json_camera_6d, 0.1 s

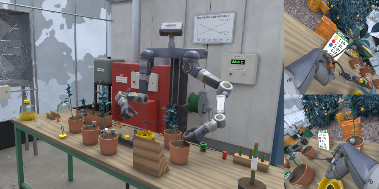R -46 152 1582, 75 61 -24, -41 15 -90, 22, tips 16 21 106, 16 73 108, 6 43 74, -10 40 66, -21 39 60. L 237 236 1356, -87 22 44, 32 -42 85, 7, tips 14 -32 104, 19 -63 107, 7 -45 63, -10 -43 56, -22 -42 51. Base. Camera 624, 3 -98 -18
{"right": {"position": [-0.046, 0.152, 1.582], "rotation": [0.515, -0.775, -0.368, -0.411, 0.153, -0.899], "gripper": 0.022, "thumb": [0.016, 0.021, 0.106], "index": [0.016, 0.073, 0.108], "middle": [0.006, 0.043, 0.074], "ring": [-0.010, 0.040, 0.066], "little": [-0.021, 0.039, 0.060]}, "left": {"position": [0.237, 0.236, 1.356], "rotation": [-0.369, -0.880, -0.298, 0.322, -0.422, 0.847], "gripper": 0.007, "thumb": [0.014, -0.032, 0.104], "index": [0.019, -0.063, 0.107], "middle": [0.007, -0.045, 0.063], "ring": [-0.010, -0.043, 0.056], "little": [-0.022, -0.042, 0.051]}, "base": [0.000, 0.000, 0.000]}

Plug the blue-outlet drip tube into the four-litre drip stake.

{"right": {"position": [-0.046, 0.152, 1.582], "rotation": [0.515, -0.774, -0.367, -0.411, 0.153, -0.899], "gripper": 0.022, "thumb": [0.016, 0.021, 0.107], "index": [0.016, 0.073, 0.108], "middle": [0.006, 0.043, 0.074], "ring": [-0.010, 0.040, 0.066], "little": [-0.021, 0.039, 0.059]}, "left": {"position": [0.245, 0.234, 1.352], "rotation": [-0.369, -0.880, -0.298, 0.322, -0.422, 0.848], "gripper": 0.013, "thumb": [0.017, -0.027, 0.106], "index": [0.018, -0.067, 0.108], "middle": [0.007, -0.043, 0.070], "ring": [-0.010, -0.042, 0.061], "little": [-0.022, -0.041, 0.055]}, "base": [0.000, 0.000, 0.000]}
